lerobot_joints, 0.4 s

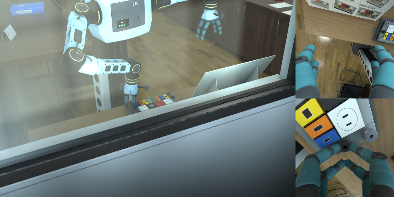R joints 61 39 -108 121 -126 78 -51, 273 -121 56, -5 -9 -99, 79 -62 1, 15, tips 19 -15 130, 19 16 130, -19 7 129, -19 -5 128. L joints 117 98 -103 133 -83 103 -54, 321 361 337, 0 0 -100, 0 -100 0, 112, tips 19 66 131, 19 -66 131, -19 -66 131, -19 66 131. Torso joints 788. Base. Camera 1537 -896 966, -71 49 -51, 59 81 -3
{"right_j1.pos": 61.5, "right_j2.pos": 39.4, "right_j3.pos": -107.8, "right_j4.pos": 121.1, "right_j5.pos": -126.0, "right_j6.pos": 78.3, "right_j7.pos": -51.2, "right_grip.pos": 13, "right_thumb_x.pos": 18.5, "right_thumb_y.pos": -15.0, "right_thumb_z.pos": 130.3, "right_index_x.pos": 18.6, "right_index_y.pos": 16.3, "right_index_z.pos": 130.3, "right_middle_x.pos": -18.6, "right_middle_y.pos": 6.7, "right_middle_z.pos": 128.5, "right_ring_x.pos": -18.6, "right_ring_y.pos": -5.1, "right_ring_z.pos": 128.4, "left_j1.pos": 117.4, "left_j2.pos": 97.7, "left_j3.pos": -102.9, "left_j4.pos": 132.6, "left_j5.pos": -82.8, "left_j6.pos": 102.8, "left_j7.pos": -54.0, "left_grip.pos": 100, "left_thumb_x.pos": 18.6, "left_thumb_y.pos": 66.1, "left_thumb_z.pos": 131.0, "left_index_x.pos": 18.6, "left_index_y.pos": -66.1, "left_index_z.pos": 131.1, "left_middle_x.pos": -18.6, "left_middle_y.pos": -66.1, "left_middle_z.pos": 131.0, "left_ring_x.pos": -18.6, "left_ring_y.pos": 66.1, "left_ring_z.pos": 131.0, "t1.pos": 788.5, "forward.pos": 0.0, "left.pos": 0.0, "turn_left.pos": 0.0}

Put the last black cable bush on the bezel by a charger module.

{"right_j1.pos": 61.4, "right_j2.pos": 39.2, "right_j3.pos": -107.8, "right_j4.pos": 120.9, "right_j5.pos": -126.1, "right_j6.pos": 78.4, "right_j7.pos": -51.0, "right_grip.pos": 12, "right_thumb_x.pos": 18.5, "right_thumb_y.pos": -16.0, "right_thumb_z.pos": 130.3, "right_index_x.pos": 18.6, "right_index_y.pos": 17.3, "right_index_z.pos": 130.3, "right_middle_x.pos": -18.6, "right_middle_y.pos": 7.7, "right_middle_z.pos": 128.6, "right_ring_x.pos": -18.6, "right_ring_y.pos": -6.1, "right_ring_z.pos": 128.5, "left_j1.pos": 117.4, "left_j2.pos": 97.6, "left_j3.pos": -102.9, "left_j4.pos": 132.5, "left_j5.pos": -82.7, "left_j6.pos": 102.9, "left_j7.pos": -53.9, "left_grip.pos": 100, "left_thumb_x.pos": 18.6, "left_thumb_y.pos": 66.1, "left_thumb_z.pos": 131.0, "left_index_x.pos": 18.6, "left_index_y.pos": -66.1, "left_index_z.pos": 131.1, "left_middle_x.pos": -18.6, "left_middle_y.pos": -66.1, "left_middle_z.pos": 131.1, "left_ring_x.pos": -18.6, "left_ring_y.pos": 66.1, "left_ring_z.pos": 131.0, "t1.pos": 788.3, "forward.pos": 0.1, "left.pos": 0.0, "turn_left.pos": 0.0}
